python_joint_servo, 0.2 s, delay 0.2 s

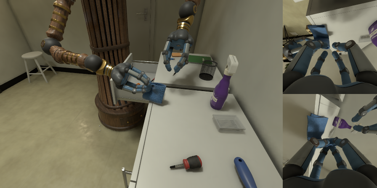R joints 82 36 -100 102 74 -28 -14, 755 -180 874, 73 62 -30, 50 -17 85, 4, tips 0 -13 179, 12 0 179, -4 11 178, -13 2 179. L joints 27 99 -122 98 77 -18 -20, 771 -46 941, 34 -54 -77, 30 84 -46, 28, tips 0 24 179, 24 0 179, 0 -24 179, -24 0 179. Torso joints 353. Camera 1188 -504 1223, -67 45 -59, 56 83 -1
right.servo_j([1.439, 0.629, -1.740, 1.786, 1.299, -0.487, -0.248])
right.gripper.move(0.004)
right.move_thumb(0.000, -0.013, 0.179)
right.move_index(0.012, 0.000, 0.179)
right.move_middle(-0.004, 0.011, 0.178)
right.move_ring(-0.013, 0.002, 0.179)
left.servo_j([0.470, 1.736, -2.135, 1.711, 1.343, -0.317, -0.341])
left.gripper.move(0.028)
left.move_thumb(0.000, 0.024, 0.179)
left.move_index(0.024, 0.000, 0.179)
left.move_middle(0.000, -0.024, 0.179)
left.move_ring(-0.024, 0.000, 0.179)
torso.move(0.353)

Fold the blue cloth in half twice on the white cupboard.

right.servo_j([1.432, 0.677, -1.793, 1.828, 1.172, -0.467, -0.359])
right.gripper.move(0.000)
right.move_thumb(0.000, 0.019, 0.156)
right.move_index(-0.033, 0.000, 0.141)
right.move_middle(0.000, -0.030, 0.143)
right.move_ring(0.033, 0.000, 0.142)
left.servo_j([0.470, 1.735, -2.135, 1.711, 1.341, -0.317, -0.340])
left.move_middle(0.000, -0.024, 0.180)
